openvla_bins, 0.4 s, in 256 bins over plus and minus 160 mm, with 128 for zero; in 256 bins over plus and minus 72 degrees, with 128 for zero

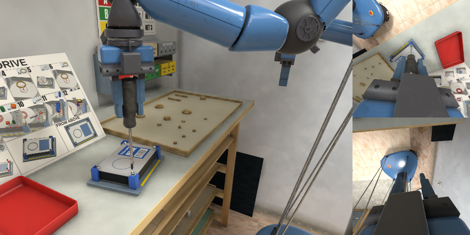R 427 -143 980, -2 93 36, 39 -32 86, 45. L -95 -17 492, -2 93 36, -92 13 -38, 30. Base. Camera 360, 2 -93 -36

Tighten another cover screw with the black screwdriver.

128 128 128 128 128 128 123 129 130 128 128 120 125 0 128 128 128
